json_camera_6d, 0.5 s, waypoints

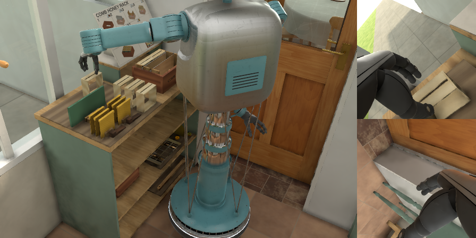R 435 79 1995, 37 88 -31, 76 -10 64, 96, tips 15 -12 123, 21 106 124, 4 106 125. L -443 -247 1826, -3 82 58, 86 32 -41, 55, tips 15 -12 124, 24 -82 125, 7 -81 125. Base. Camera 1822, 3 -81 -58
{"right": {"position": [0.435, 0.079, 1.995], "rotation": [-0.531, 0.472, 0.704, 0.762, -0.097, 0.640], "gripper": 0.096, "thumb": [0.015, -0.012, 0.123], "index": [0.021, 0.106, 0.124], "middle": [0.004, 0.106, 0.125]}, "left": {"position": [-0.443, -0.247, 1.826], "rotation": [0.513, -0.484, 0.708, 0.858, 0.316, -0.406], "gripper": 0.055, "thumb": [0.015, -0.012, 0.124], "index": [0.024, -0.082, 0.125], "middle": [0.007, -0.081, 0.125]}, "base": [0.000, 0.000, 0.000]}

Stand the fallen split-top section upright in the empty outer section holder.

{"right": {"position": [0.435, 0.079, 1.995], "rotation": [-0.531, 0.472, 0.704, 0.762, -0.097, 0.640], "gripper": 0.096, "thumb": [0.015, -0.012, 0.123], "index": [0.021, 0.106, 0.124], "middle": [0.004, 0.106, 0.125]}, "left": {"position": [-0.444, -0.223, 1.841], "rotation": [0.506, -0.493, 0.707, 0.862, 0.315, -0.397], "gripper": 0.054, "thumb": [0.015, -0.012, 0.124], "index": [0.024, -0.082, 0.125], "middle": [0.007, -0.081, 0.125]}, "base": [0.000, 0.000, 0.000]}
